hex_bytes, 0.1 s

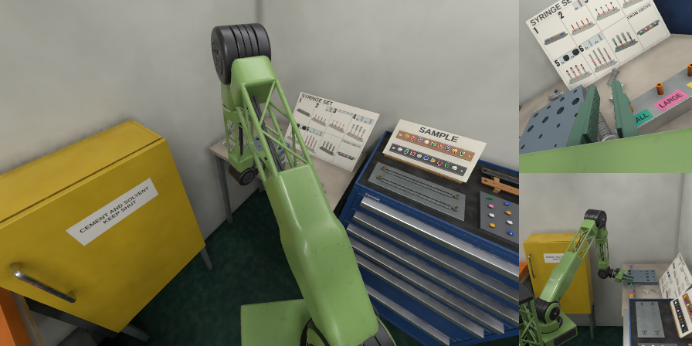R 111 640 783, 77 15 62, 59 20 -78, 19. Base. Head -5 44. Camera 741, 0 69 72, 100 0 0

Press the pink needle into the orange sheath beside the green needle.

7EE78780B79C836973B7A800800800800800
